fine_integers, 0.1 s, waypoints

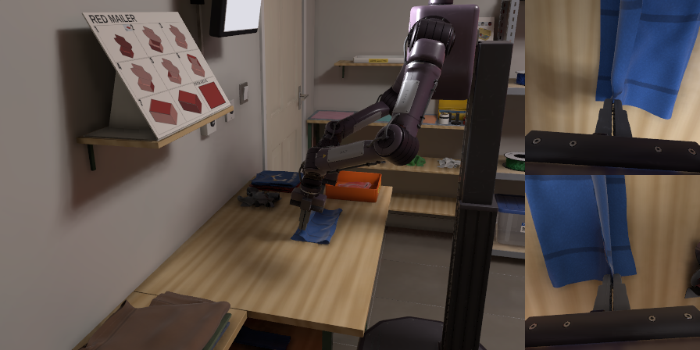R 439 -76 833, 18 1 -98, 98 2 18, 2. L 435 188 833, 18 0 -98, -98 -2 -18, 2. Base. Camera 82 1639 1512, 31 -90 -32, -95 -31 -2
43939,-7571,83342,21132,21481,2061,214,43542,18765,83298,-21482,20987,-1971,213,0,0,0

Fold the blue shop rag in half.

44562,-7756,82506,21164,21527,1918,0,44105,18633,82469,-21436,20940,-2052,117,-18,-22,0
